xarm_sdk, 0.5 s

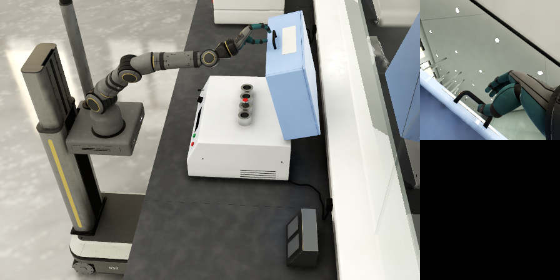R 733 -7 541, 95 24 -22, 22 5 97, 28, tips 12 19 105, 18 59 105, 3 59 106. Camera 750 -1607 1489, -11 73 -67, 99 11 -5
arm.set_servo_cartesian([733.0, -6.7, 540.9, 102.8, 0.0, 104.2])
arm.set_gripper_position(296)
arm.move_thumb(12.4, 18.6, 104.6)
arm.move_index(17.8, 59.3, 105.2)
arm.move_middle(3.0, 59.2, 105.5)

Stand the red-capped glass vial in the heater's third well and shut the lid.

arm.set_servo_cartesian([765.2, 2.0, 534.6, 101.8, 0.4, 104.2])
arm.set_gripper_position(300)
arm.move_thumb(12.6, 17.9, 104.6)
arm.move_middle(3.0, 59.1, 105.5)
